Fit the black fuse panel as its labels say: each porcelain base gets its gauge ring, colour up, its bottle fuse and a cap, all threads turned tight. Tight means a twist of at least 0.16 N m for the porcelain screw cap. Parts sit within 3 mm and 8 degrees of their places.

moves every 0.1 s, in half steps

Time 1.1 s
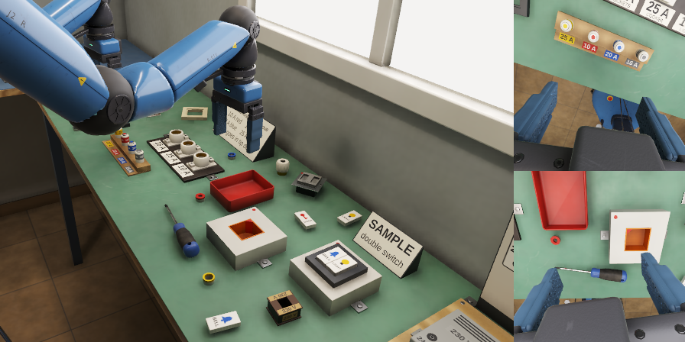C529 R495603469500600500568500426094e448557406 L410603536500600500568500427094e366567474

L500500500500500500460
R505502486 L486504501500500500460
R512508465 L462510504500500500460
R522516437 L436518506500500500460
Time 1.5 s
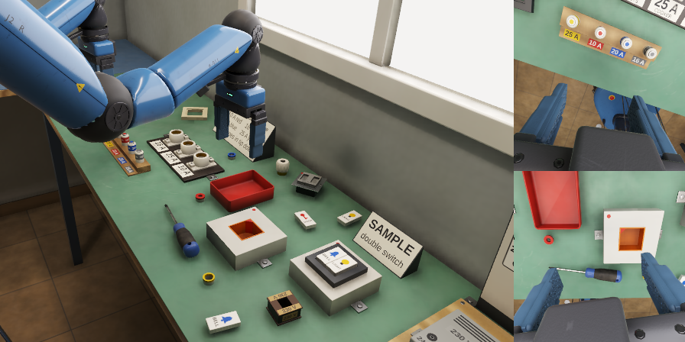C529 R497604464500600500568500427094e448558404 L405604537500600500568500427066e364568473

R531520416 L415524507500500500466
R534522406 L403530508
R534524404 L401530508
R534526406 L401530510
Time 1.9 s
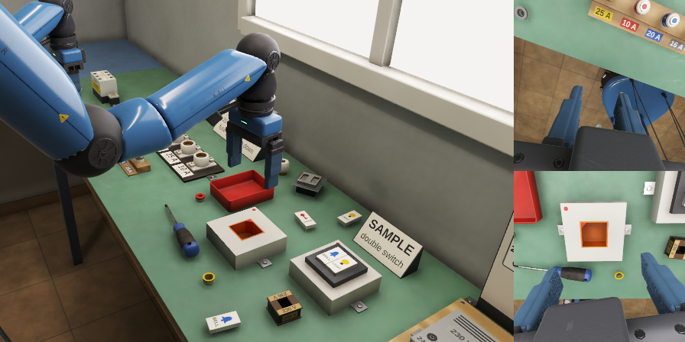C529 R505609443500600500568500426094e447565392 L383611539500600500568500427039e354572469

R536526406 L403530512
R536526406 L403530512
R536524406 L403530510
R536524406 L401528510
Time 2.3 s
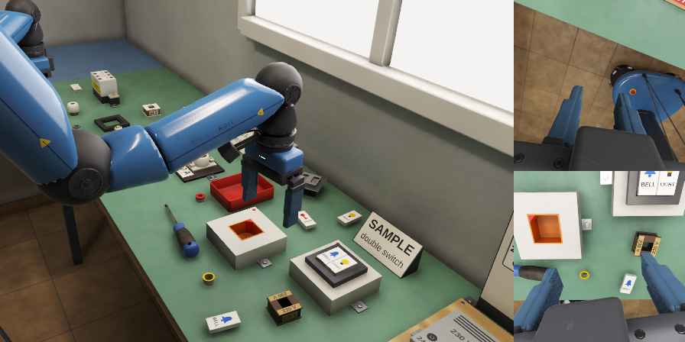C529 R513615422500600500568500427094e446569381 L361618542500600500568500427039e346574465

R536524406 L401530508
R536524406 L403530510
R534524406 L403530510
R536524408 L403530510
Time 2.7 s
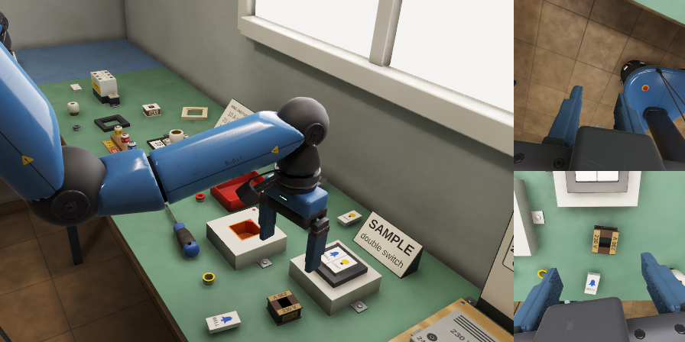C529 R521621401500600500568500427094e447571373 L339625544500600500568500427039e340575465

R536524408 L403528512
R531520420 L415524511
R522516439 L436518506
R514508463 L462512504
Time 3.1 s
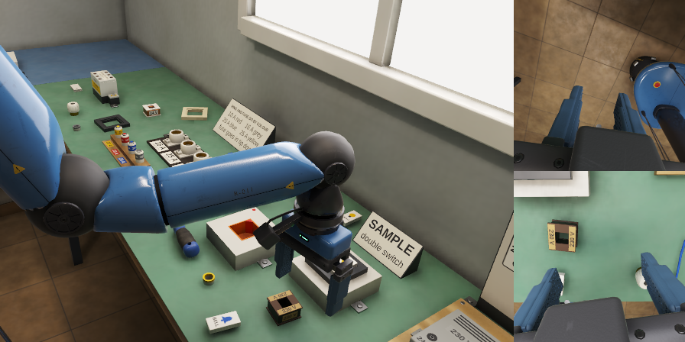C529 R527625385500600500568500427094e449571367 L323630546500600500568500427039e335574467

R505502486 L486504501
hold
hold
R500500500
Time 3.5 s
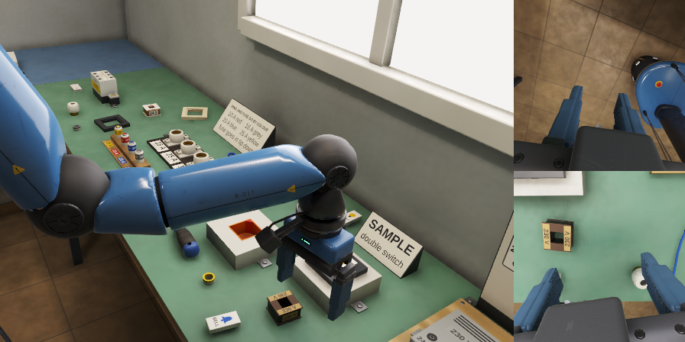C529 R527625384500600500568500427094e449571367 L322630546500600500568500427039e335574467

B502501498
B507503494
B515505488
B522508482
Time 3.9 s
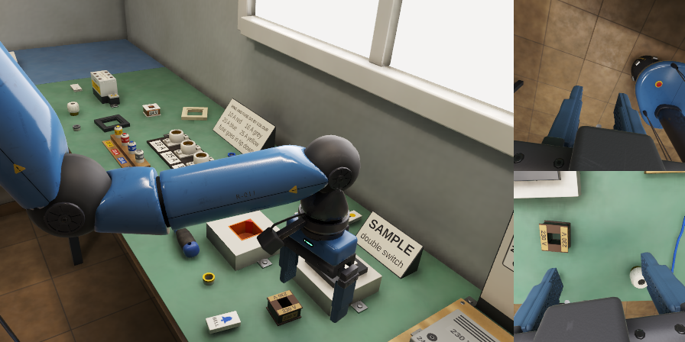C529 R528625383500600500566500425094e450571368 L328630550500600500566500425039e338574470

B527510478
B530511475
L502502504 B533511473
B533511472
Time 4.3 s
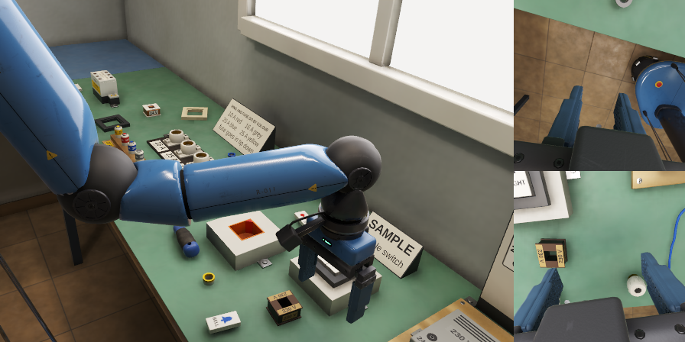C529 R536625384500600500560500420094e455571374 L349630566500600500560500420039e351574484

B531511473
B527510476
B523508481
B517506486
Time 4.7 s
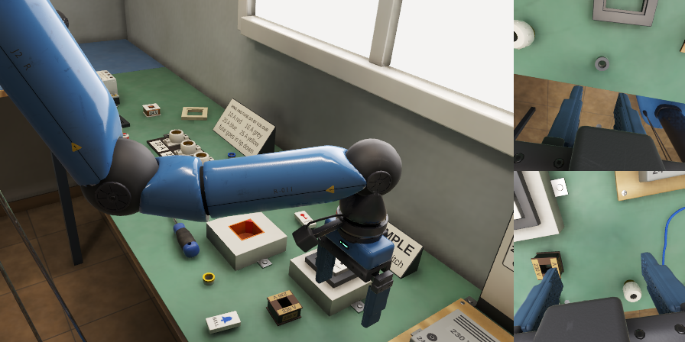C529 R541625383500600500554500416094e461571378 L368630578499600500554500416039e365574497

B510504491
hold
hold
hold
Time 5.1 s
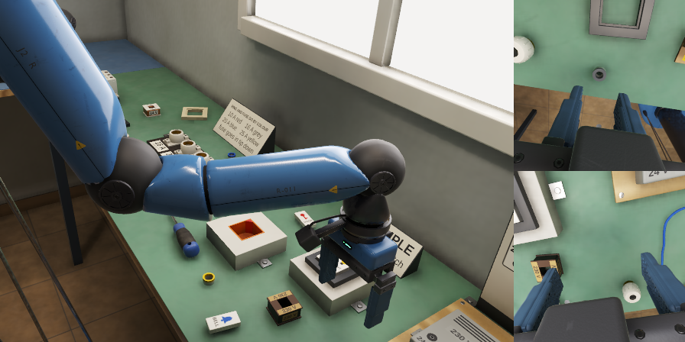C529 R542625382500600500553500415094e462571379 L370630579500600500553500415039e368574499

hold
hold
hold
L504526502 B500500500
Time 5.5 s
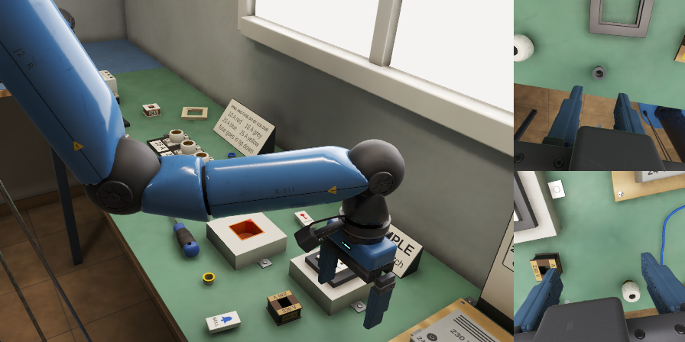C529 R542625382500600500553500415094e462571379 L370631579500600500553500415039e368574499

L502548500
L500552498
L500544500
L500526500
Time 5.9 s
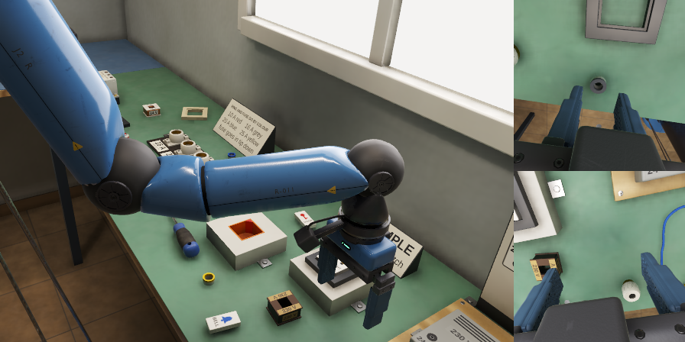C529 R541625382500600500553500415094e462571379 L370642579500600500553500415039e368574500

hold
hold
hold
L500514500
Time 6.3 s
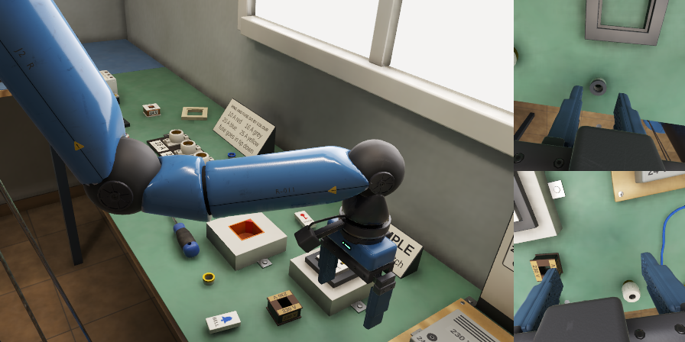C529 R542625382500600500553500415094e462571379 L370642579500600500553500415039e368574500

L498528502
L498532502
L500530500
L500524500
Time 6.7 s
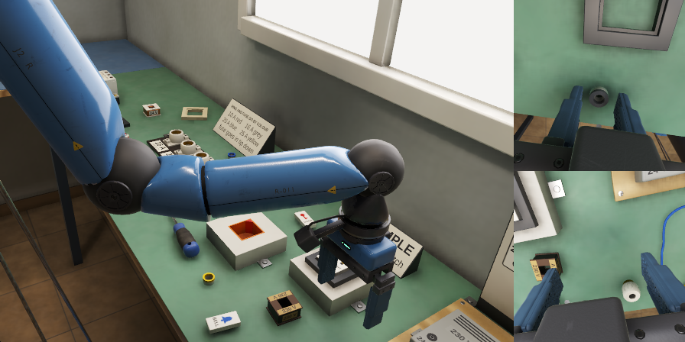C529 R542625382500600500553500415094e462571379 L370649579500600500553500415039e368573501

L500516500
hold
hold
L500500500500500500461
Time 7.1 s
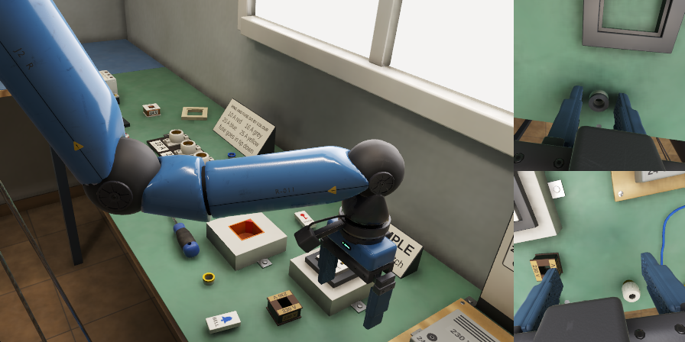C529 R542625382500600500553500415094e462571379 L370651579500600500553500415039e368573502

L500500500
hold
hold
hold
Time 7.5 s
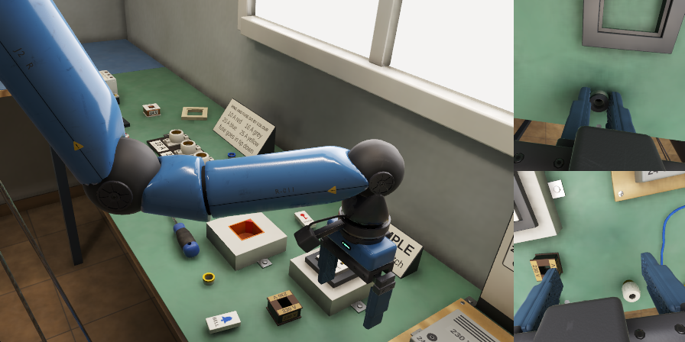C529 R542625382500600500553500415094e462571379 L370651579500600500553500415022e368573502

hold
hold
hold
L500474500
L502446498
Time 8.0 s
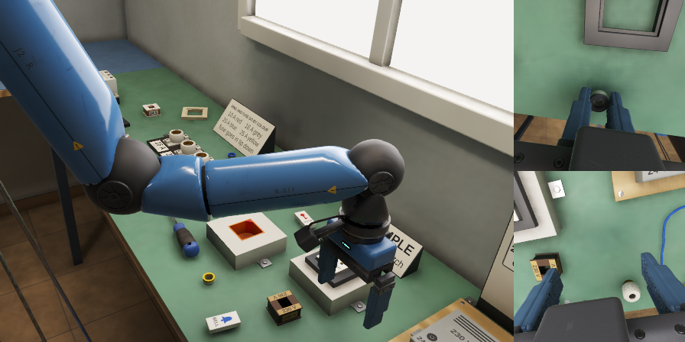C529 R542625382500600500553500415094e462571379 L370647579500600500553500415022e368573501

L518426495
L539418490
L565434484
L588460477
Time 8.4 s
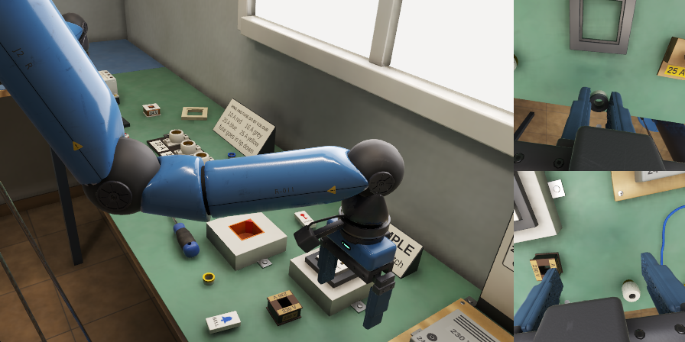C529 R541625382500600500553500415094e462571379 L381632577499600500553500415022e370574498

L600482476
L604494476
L604500476500500498500
L602500474
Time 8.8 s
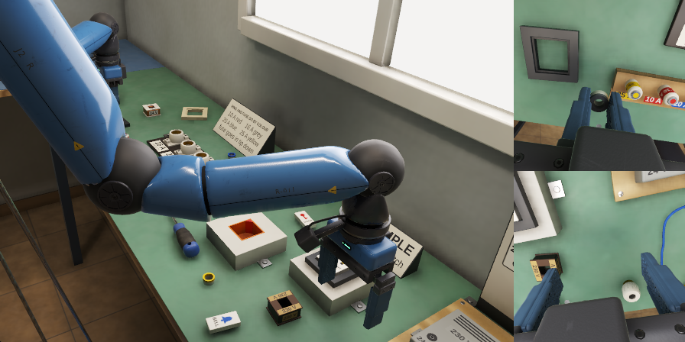C529 R542625382500600500553500415094e462571379 L404630571499600500553500415022e376574496

L602500474
L604500474
L604498476
L604498476
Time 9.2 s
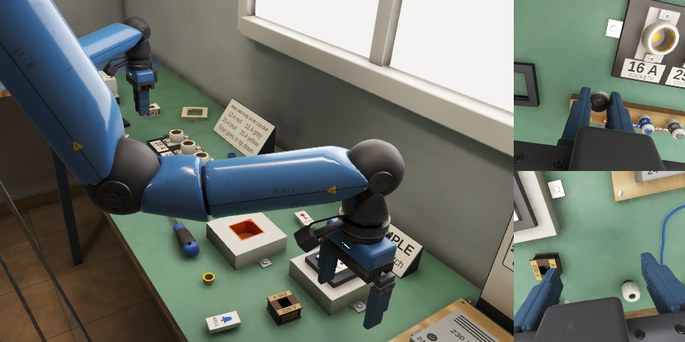C529 R542625382500600500553500415094e462571379 L428630565499600500553500415022e384573497

L602500476
L598500476
L579498481
L557498487
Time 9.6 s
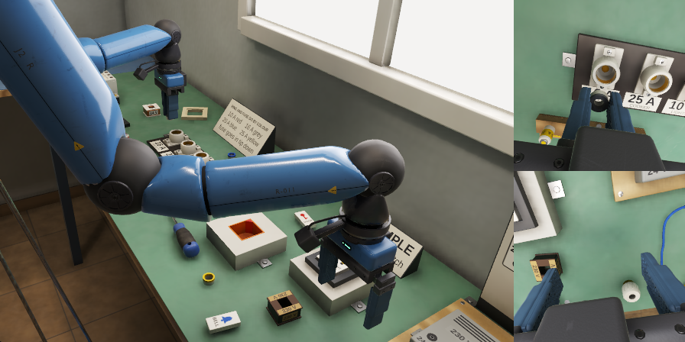C529 R542625382500600500553500415094e462571379 L447630561500600500553500415022e394569500

L528498494
hold
L498500500
L498500500
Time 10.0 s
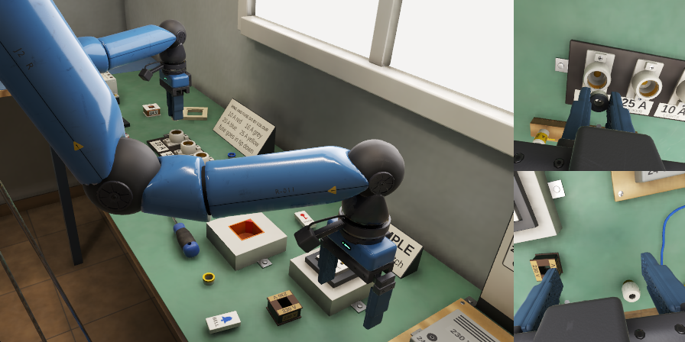C529 R542625382500600500553500415094e462571379 L449630560500600500553500415022e396568501

L500502500
L500514504
L500530506
L500536506
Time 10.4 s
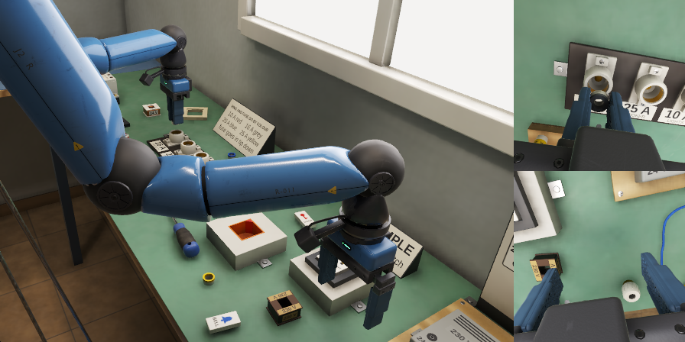C529 R542625382500600500553500415094e462571379 L450635561500600500553500415022e396568502

L500536504
L500530500
L500522498
L500516500
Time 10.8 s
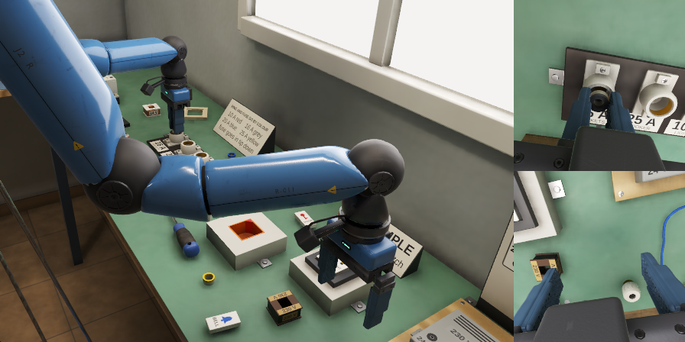C529 R542625382500600500553500415094e462571379 L450641561500600500553500415022e397567503

L498510500500500500517
L498504500
hold
hold
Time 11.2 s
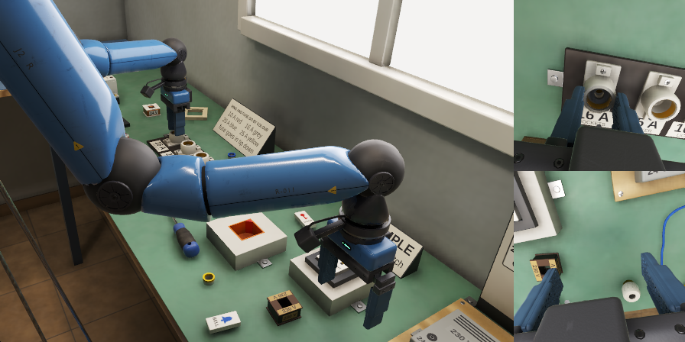C529 R542625382500600500553500415094e462571379 L449642561500600500553500415039e397567503

hold
hold
hold
hold
L502476496
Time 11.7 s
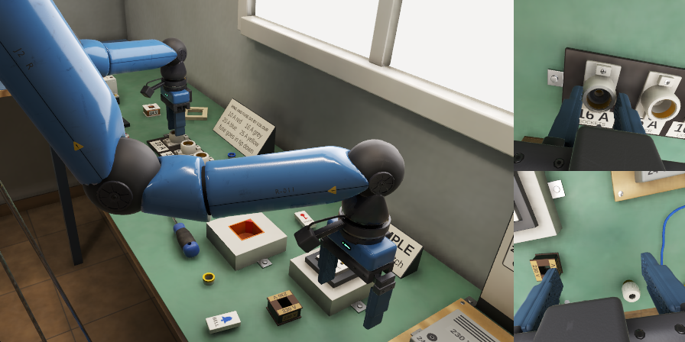C529 R542625382500600500553500415094e462571379 L449642561500600500553500415039e397567503

L505454488
L513452459
L522460429
L529474412
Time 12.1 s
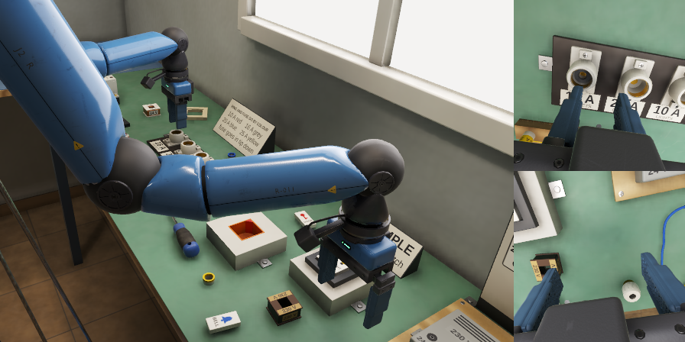C529 R542625382500600500553500415094e462571379 L452633553500600500553500415039e395570497

L532490406
L532498404
L532500406
L530502406
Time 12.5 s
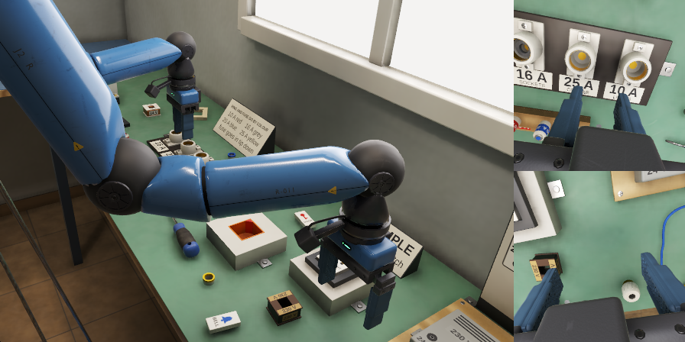C529 R542625382500600500553500415094e462571379 L460631531500600500553500415039e393573487

L530502406
L532500406
L532500406
L530500406
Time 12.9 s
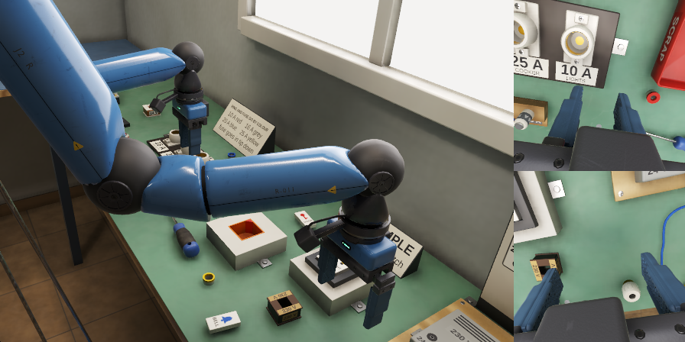C529 R542625382500600500553500415094e462571379 L466631510500600501553500415039e393575480

L530504406
L530520410
L527534420
L519542449
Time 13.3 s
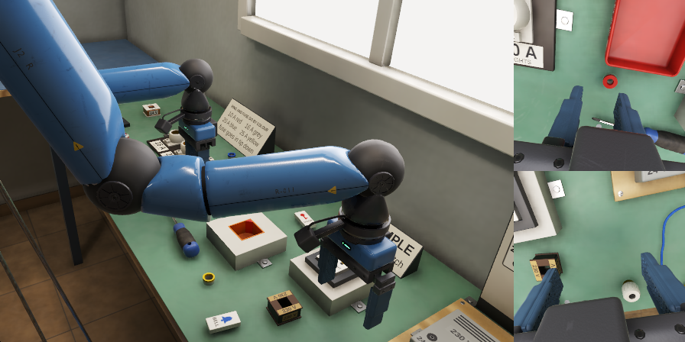C529 R542625382500600500553500415094e462571379 L473636490500600500553501415039e395574474

L509542477
L502526492
hold
hold
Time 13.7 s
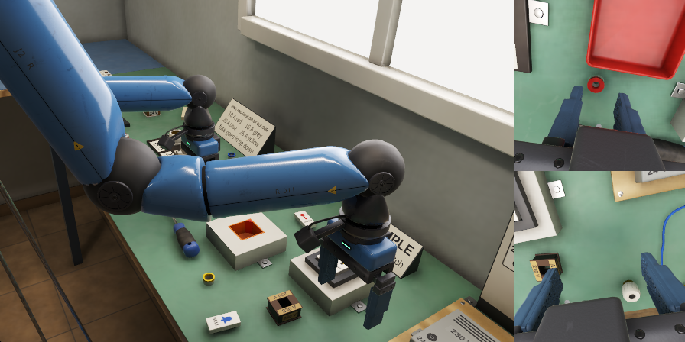C529 R542625382500600500553500415094e462571379 L474642487500600500553500415039e396574474

hold
L498512504
L500528508
L500534508
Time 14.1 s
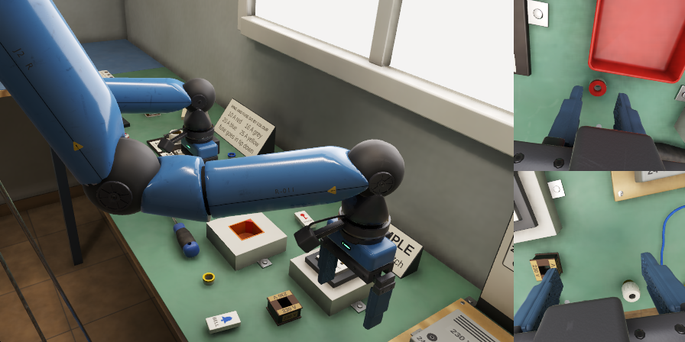C529 R542625382500600500553500415094e462571379 L474645488500600500553500415039e396574474

L500532504
L500524500
L500514500
L500506500
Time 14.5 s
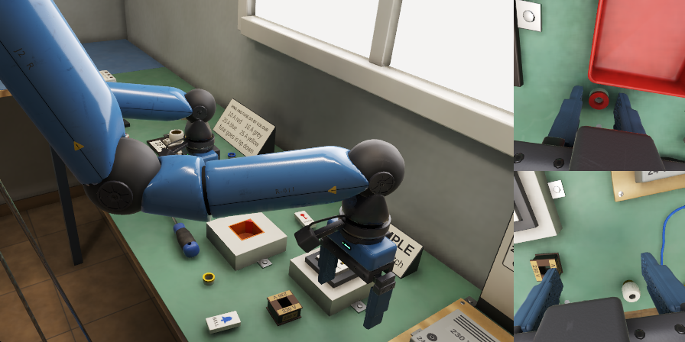C529 R542625382500600500553500415094e462571379 L474650488500600500553500415039e397574475

hold
hold
L500500500500500500461
hold
hold
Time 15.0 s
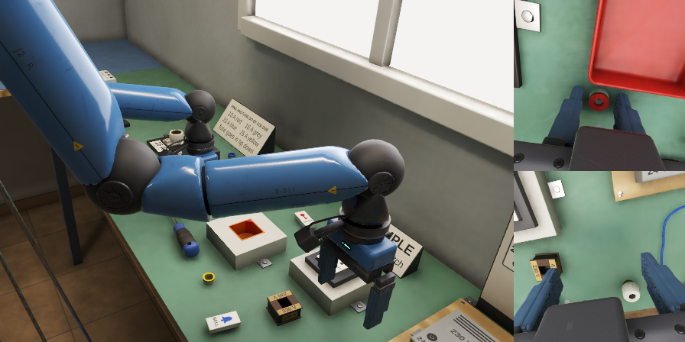C529 R542625382500600500553500415094e462571379 L474651488500600500553500415038e397574475

hold
hold
hold
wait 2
L498476500
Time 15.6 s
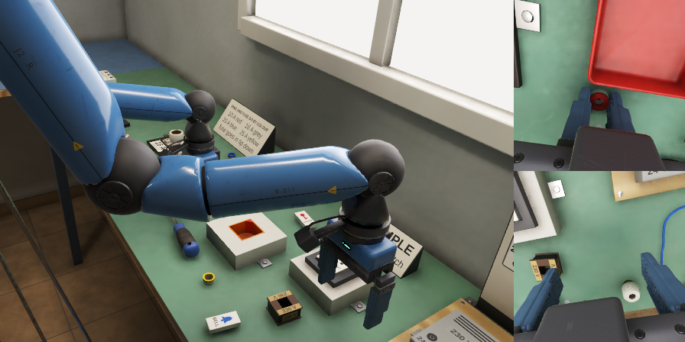C529 R542625382500600500553500415094e462571379 L474651488500600500553500415022e397574475

L498450502
L499430512
L498422528
L495434554
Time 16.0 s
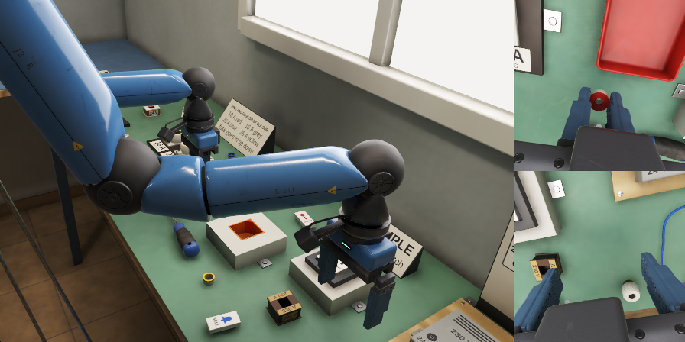C529 R542625382500600500553500415094e462571379 L474636491500600500553500415022e395574475

L491454576
L493476588
L492492594
L492498596
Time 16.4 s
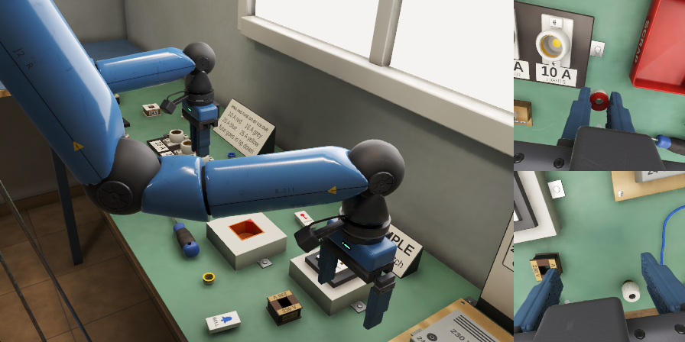C529 R542625382500600500553500415094e462571379 L472630510500600499553500415022e398573481

L492500592
L493498574
L495498552
L496500526
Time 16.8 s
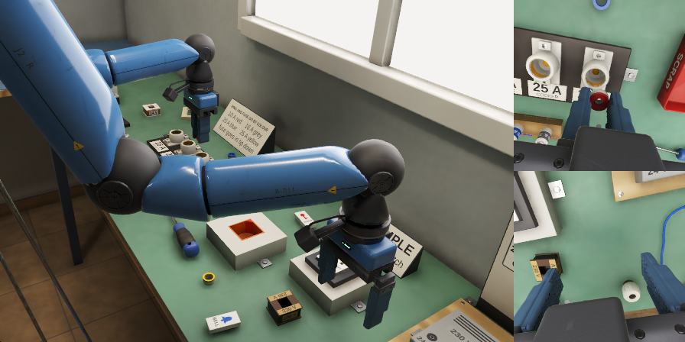C529 R542625382500600500553500415094e462571379 L471630527500600500553500415022e401570488

hold
L500498500
hold
L500502500
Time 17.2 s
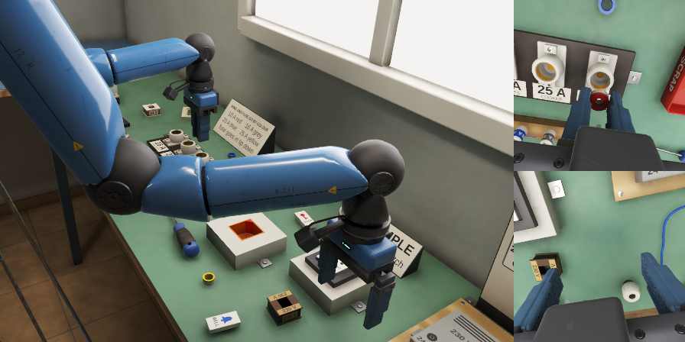C529 R542625382500600500553500415094e462571379 L471630528500600500553500415022e401570488

L500516498
L500530498
L500538498
L500536498
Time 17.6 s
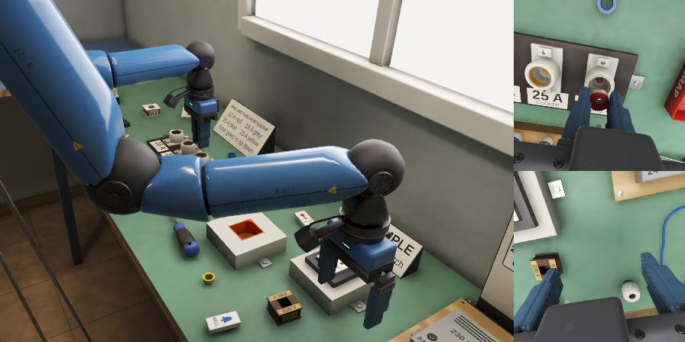C529 R542625382500600500553500415094e462571379 L471635527500600500553500415022e401570488

L500530498
L500522500
L500514500
L500510500500500500517
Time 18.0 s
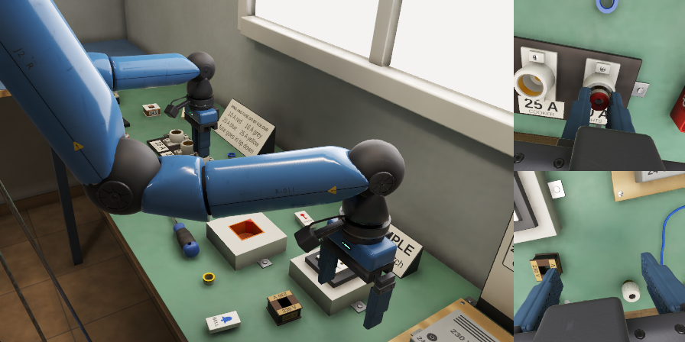C529 R542625382500600500553500415094e462571379 L471641527500600500553500415022e402570489

hold
hold
hold
L498500500
